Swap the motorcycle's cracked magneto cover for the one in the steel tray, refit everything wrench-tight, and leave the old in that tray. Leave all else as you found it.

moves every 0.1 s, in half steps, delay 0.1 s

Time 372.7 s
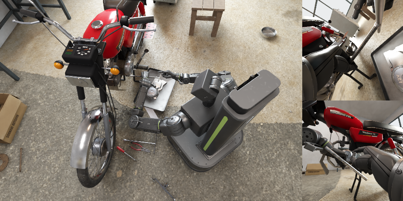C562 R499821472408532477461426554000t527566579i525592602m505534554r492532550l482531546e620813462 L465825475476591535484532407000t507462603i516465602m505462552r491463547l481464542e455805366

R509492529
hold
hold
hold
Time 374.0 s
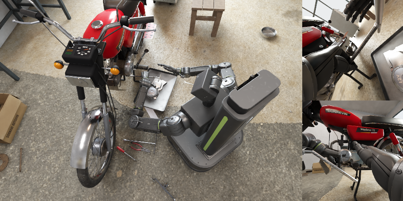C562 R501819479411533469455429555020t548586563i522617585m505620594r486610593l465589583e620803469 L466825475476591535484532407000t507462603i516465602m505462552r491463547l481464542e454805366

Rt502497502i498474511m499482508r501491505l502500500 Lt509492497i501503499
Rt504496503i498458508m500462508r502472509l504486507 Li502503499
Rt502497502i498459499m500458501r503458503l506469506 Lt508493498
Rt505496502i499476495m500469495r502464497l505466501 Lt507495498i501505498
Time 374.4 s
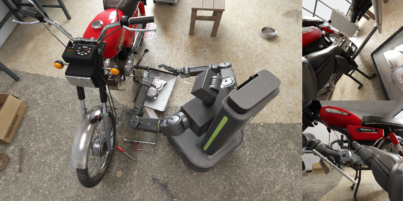C562 R501819479411533469455429555000t550584564i520585594m504594601r487597596l468591581e620803469 L465825475476591535484532407000t509460603i518465603m505462552r491463547l481464542e454805366

Rr501477492l504474494 Li499506497
Rt503497502i500497498m500493496 Lt504496498
hold
Rl500498499 Lt507494498i502503498
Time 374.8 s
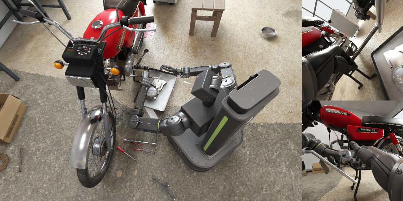C562 R501819479411533469455429555000t554581566i519568589m504571594r489566589l473559577e620803469 L466825475476591535484532407000t507462603i515466602m505462552r491463547l481464542e454805366

Lt509492498i502502499
hold
Lt506495499i499505498
R494500498 Lt506490496i500512493m500501501r500501501l501501501
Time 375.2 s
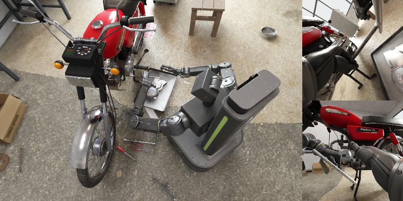C562 R501819479411533469455429555000t554580567i519568588m504570593r489565589l473558576e620803469 L466825475476591535484532407000t511459602i519465603m505462552r491463547l481464542e454805366

R478510492493498502500 Lt508475486i504526480m500501502l501501502
R456522483485498502500 Lt515460469i511535465
R436536473476496506500 Lt516458464i510533464
R428542466475496505500 Lt514460466i508529470m500500502l500500499
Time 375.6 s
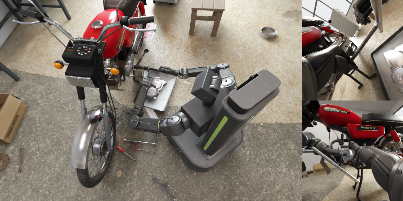C562 R496822477411530466455432558000t554580567i519568588m504570593r489565589l473558576e617805469 L465825474476591535484532407000t509457601i517472598m505462551r491464548l482465544e455805366

R438542462480498504500 Lt513463468i507527472r500499499
R455534463 Lt513463469
R474526469494500500500 Lt514463468i508528471m500501502
R484516478
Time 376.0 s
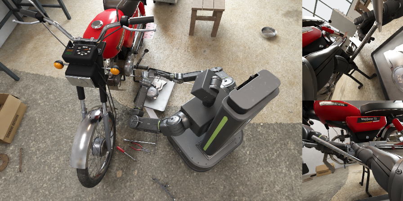C562 R487828472411525462456437564000t554580567i519568588m504570593r489565589l473558576e606811466 L465825474476591535484532406000t509456600i517472598m505461551r491464547l482465543e455805366

R493510486
hold
hold
Ri500498499m500499499r500499499l501499500
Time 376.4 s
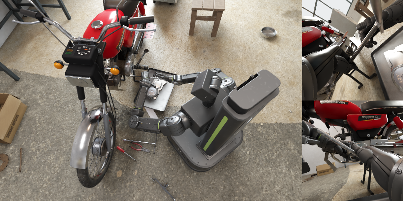C562 R485830469411524462455438565000t554580567i519568588m504570593r489565589l473558576e604813464 L465825474476591535484532406000t509456600i517472598m505461551r491464547l482465543e455805366

R500498500i500489494m500488493r501489493l502491494 Lt513463469i507527472
hold
Ri499490493m500488493r501489493l501492494
Ri499491492m500490492r500491492l500493493
Ri500492492m500491491r500492492l500494493
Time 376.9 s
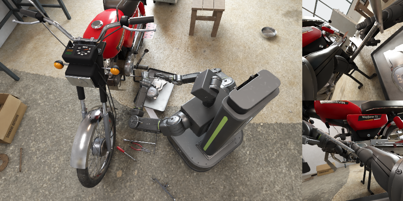C562 R485830469411524462455438565000t554580567i519557582m504558586r490555582l475549570e604813464 L465825474476591535484532407000t509456600i517472598m505461551r491464547l482465543e455805366

Ri500493492m500493491r500493491l501495493
Ri500495491m500495491r500495491l501496492
Ri500495491m500495490r500495491l501497492
Ri500495491m500494490r500495490l500497492 Lt514463469i507526473
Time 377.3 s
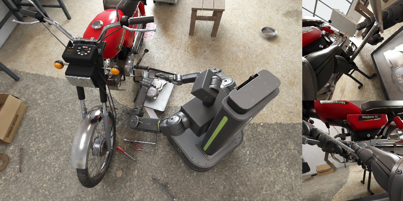C562 R485830469411524462455438565000t554580567i519548571m504549575r490545571l475542561e604813464 L465825474476591535484532407000t509456600i517473598m505461551r491464547l482465543e455805366

Ri500495491m500494490r500495490l500497492
Ri500496491m501495490r500496490l500497492
Ri500501500m501500500r500500501l500500501
Ri500500499m500500499r500500499l500500501
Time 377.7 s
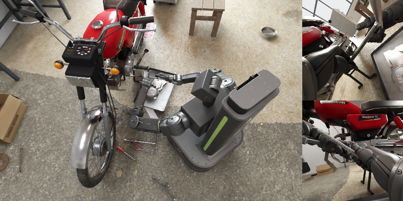C562 R485830469411524462455438565000t554580567i519542560m504542562r490539558l476538551e604813464 L465825474476591535484532407000t510456600i517472598m505461551r491464547l482465543e455805366

Ri500500499m500500499r500500499l500501500
Ri500500498r500500498l500500499
Ri500500497m500500497r500500497l500500499
Ri500500497m500500496r500500497l500500499
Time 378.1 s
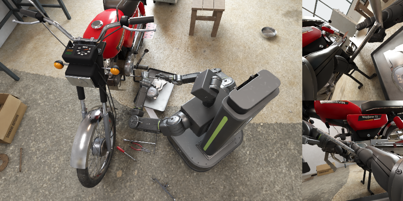C562 R485830469411524462455438564000t554581567i519542560m505541561r490539557l476538551e604813464 L465825474476591535484532407000t510456600i517473598m505461551r491464547l482465543e455805366

Ri500500496m500500496r500500496l500500498
Ri500500496m500500496r500500497 Li507526474
Rm500500496r500500497l500500498
Ri501500496m500501496r500501497
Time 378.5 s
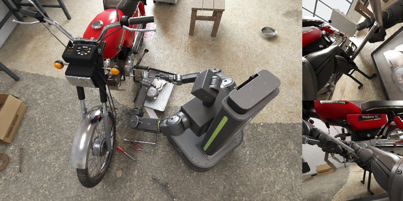C562 R485830469411524462455438564000t554581566i519541558m505541556r490539553l476538549e604813464 L465825474476591535484532407000t510456600i517473598m505461551r491464547l482465543e455805366

Rm500501496r500501497l500500498 Lt514463468i507527472
Ri500500496m500501496r500501497
Ri500500496m500501496r500501497
Ri500500496r500501497l500500499
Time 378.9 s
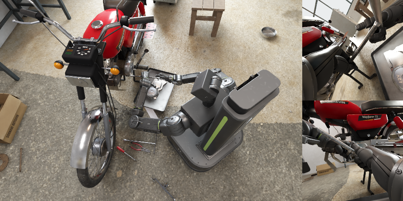C562 R485830469411524462455438564000t554581566i519540556m505541554r490539550l476538547e604813464 L466825474476591535484532407000t510456600i517472598m505461551r491464547l482465543e455805366

Ri500500496m500501496r500501497l500500499
Ri500500496r500501497
R504498498m500501496r500501497l500500499 L504496498
R510498498i500500496m500501496l500500499 L510496498i507526474
R520500496i500501496r499501497 L520496496
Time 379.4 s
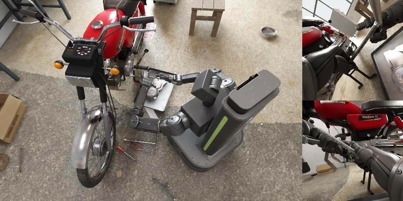C562 R485830469411524462455438564000t554581566i519538554m505540553r490539548l476538546e604813464 L466825474476591535484532407000t510456601i517473598m505461551r491464547l482465543e455805366

R525500495m500501496l500500499 L525498495
R522500496i501501496m500501496r500501497 L521498494
R513498498i501501496r500501497l500500499
Rm500501496r500501497
